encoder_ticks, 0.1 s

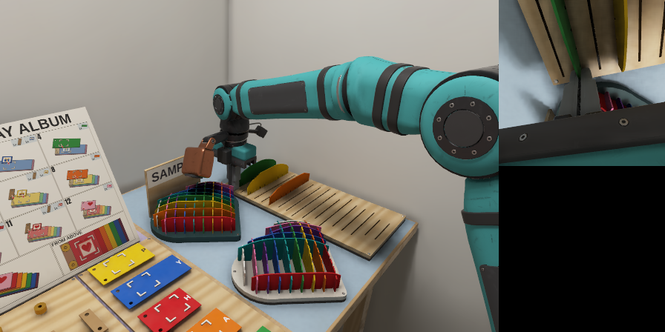R joints -33 23 84 0 73 -104, 742 450 15, 0 0 -100, -68 -73 0, 1. Base. Camera -108 450 482, 90 -4 -44, -3 -100 3
1667,2310,2998,2045,2880,868,1,0,0,2048

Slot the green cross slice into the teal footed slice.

1667,2309,2995,2045,2883,868,0,0,0,2048
